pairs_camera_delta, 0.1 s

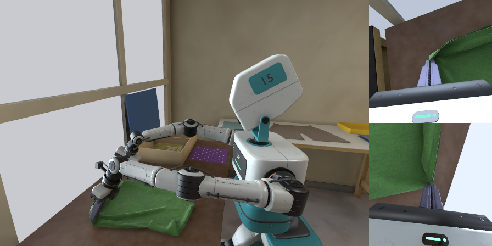R -369 297 1110, -47 85 24, -87 -49 1, 3. L -370 377 823, -47 85 24, 30 -10 95, 3. Base. Camera 631, 0 -96 -27

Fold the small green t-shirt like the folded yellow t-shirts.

R: position x=+0 y=+0 z=+0 grip=+1 | L: position x=+0 y=+0 z=+0 grip=+2 | base forward=+0 left=+0 turn_left=+0.0
